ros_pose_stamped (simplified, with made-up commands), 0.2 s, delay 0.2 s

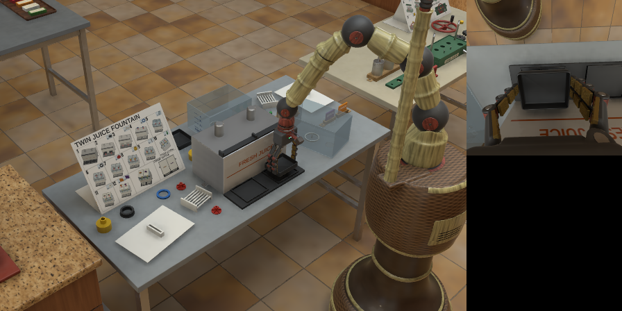R 376 399 66, 0 0 -100, -28 96 0, 109. Base. Camera -1303 1460 1616, 71 -35 -61, -44 -90 1
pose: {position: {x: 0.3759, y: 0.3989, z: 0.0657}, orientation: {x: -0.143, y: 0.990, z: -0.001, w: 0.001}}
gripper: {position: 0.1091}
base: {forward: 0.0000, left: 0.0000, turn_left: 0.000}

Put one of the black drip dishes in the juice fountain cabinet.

pose: {position: {x: 0.3762, y: 0.3979, z: 0.0639}, orientation: {x: -0.143, y: 0.990, z: 0.001, w: 0.000}}
gripper: {position: 0.0994}
